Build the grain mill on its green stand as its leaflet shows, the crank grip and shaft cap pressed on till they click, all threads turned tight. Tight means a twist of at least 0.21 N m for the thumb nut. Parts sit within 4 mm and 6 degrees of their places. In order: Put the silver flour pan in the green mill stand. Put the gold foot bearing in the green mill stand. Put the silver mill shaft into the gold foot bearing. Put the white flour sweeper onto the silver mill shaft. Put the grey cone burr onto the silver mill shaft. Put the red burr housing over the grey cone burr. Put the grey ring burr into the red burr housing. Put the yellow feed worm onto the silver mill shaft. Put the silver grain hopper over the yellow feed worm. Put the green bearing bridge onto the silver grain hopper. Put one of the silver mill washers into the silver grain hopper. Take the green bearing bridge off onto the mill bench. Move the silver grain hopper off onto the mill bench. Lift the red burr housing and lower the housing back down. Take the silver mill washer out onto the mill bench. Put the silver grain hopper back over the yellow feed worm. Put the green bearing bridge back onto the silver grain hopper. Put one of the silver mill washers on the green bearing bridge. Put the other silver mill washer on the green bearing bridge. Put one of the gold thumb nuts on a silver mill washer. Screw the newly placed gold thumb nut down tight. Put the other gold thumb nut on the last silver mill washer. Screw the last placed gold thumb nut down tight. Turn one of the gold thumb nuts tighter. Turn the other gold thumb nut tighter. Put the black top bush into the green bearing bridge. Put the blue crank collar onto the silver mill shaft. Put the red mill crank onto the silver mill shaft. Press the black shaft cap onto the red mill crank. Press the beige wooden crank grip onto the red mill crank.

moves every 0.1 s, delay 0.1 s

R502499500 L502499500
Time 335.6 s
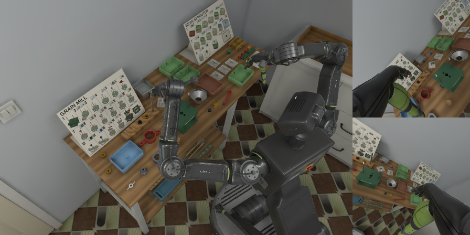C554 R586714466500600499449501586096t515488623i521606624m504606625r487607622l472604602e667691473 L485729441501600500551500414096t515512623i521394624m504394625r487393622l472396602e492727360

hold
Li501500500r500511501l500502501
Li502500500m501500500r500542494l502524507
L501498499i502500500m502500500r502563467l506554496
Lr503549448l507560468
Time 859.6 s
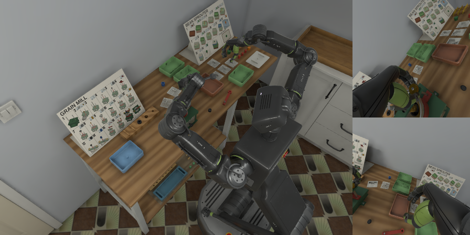C554 R566741525480596483438501578032t515523625i524571625m506571625r490541566l479539560e661728509 L513770489501600500534500406019t521471624i523435625m506438625r490459557l479460552e492713394

L500499498501533500500r500498499e486523495
L502498498501526499500
L503498498500513499500i498515495m500504498
L503498498500504500500
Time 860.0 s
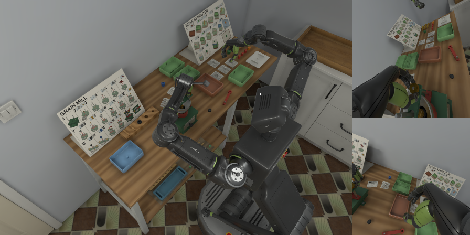C554 R566741525480596483438501578032t515523625i524571625m506571625r490541566l479539560e661728509 L512770489501600500491500400018t518470624i524433626m505440623r490457556l478459551e486722392

hold
Lt494481494m501504499
Lt497490497i499508498m501502499
Lt501500500i500501500m500501500
Lt500502500i500498500m500498500
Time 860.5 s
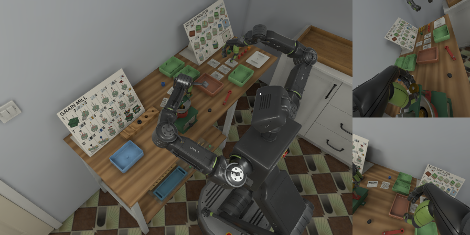C554 R566741525480596483438501578032t515523625i524571625m506571625r490541566l479539560e661728509 L512770489501600500488500401019t519470624i524433626m505440624r490457556l478459551e486723392

Lt499504500i500496500m500496500
Lt498505500i500495500m500492500r500501502l500501501
Lt497505500i500497500m501491501r500504504l501502505
Li500500499m502491501r500501505l500501504
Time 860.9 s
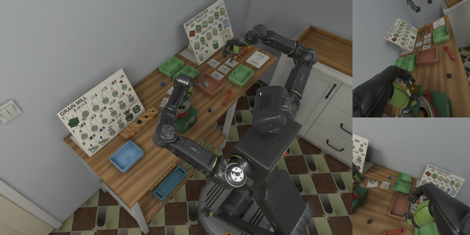C554 R566741525479596483438500578032t515523625i524571625m506571625r490541566l479539560e661728509 L513770489501600500487501401030t518475624i524428626m505433624r490457557l478459551e486723392

Li500501500m501496501r500501503l500501503
L499500499t499500500m501500500r500499504l500501504
Ll501501504
Lt499500500r500499503
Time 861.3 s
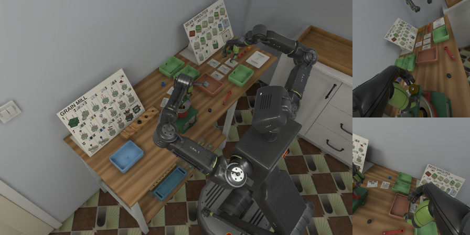C554 R566741525480596483438501578032t515523625i524571625m506571625r490541566l479539560e661728509 L513770489501600500488500401034t516478624i524429626m506428625r490459562l478461557e486723392

Lr500500502
Ll500500501
L500499498500490500500r500501501
L500499498500473500500r500501501
L501498499500462500500
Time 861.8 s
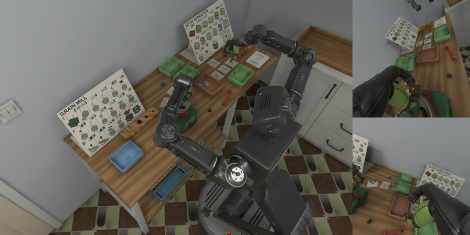C554 R566741525480596483438501578032t515523625i524571625m506571625r490541566l479539560e661728509 L513770489501600500490500401034t515478624i524429626m507428625r490459565l479461559e486722392

L501498499500458500500e526468513
L500499499500457500500
L500499499500457501500
L499499499500467501500
